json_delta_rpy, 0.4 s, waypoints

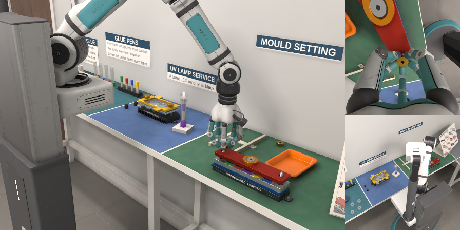R 403 -397 99, 0 0 -100, -26 97 0, 25, tips 0 -20 145, 19 -6 146, 12 16 145, -12 17 145, -19 -7 145. Base. Camera -470 -1050 633, 64 67 -37, 72 -69 1

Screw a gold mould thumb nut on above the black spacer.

{"arm": {"position": {"x": 0.0, "y": 0.6, "z": -9.4}, "rotation": {"roll": 0.3, "pitch": 0.0, "yaw": -0.1}, "grip": 0.07, "thumb": {"thumb_x": 0.0, "thumb_y": 8.7, "thumb_z": -4.7}, "index": {"index_x": -13.2, "index_y": 3.7, "index_z": -7.2}, "middle": {"middle_x": -7.7, "middle_y": -9.4, "middle_z": -6.0}, "ring": {"ring_x": 7.9, "ring_y": -9.7, "ring_z": -6.7}, "little": {"little_x": 12.2, "little_y": 3.9, "little_z": -6.4}}, "base": {"forward": 0.3, "left": 0.1, "turn_left": 0.0}}
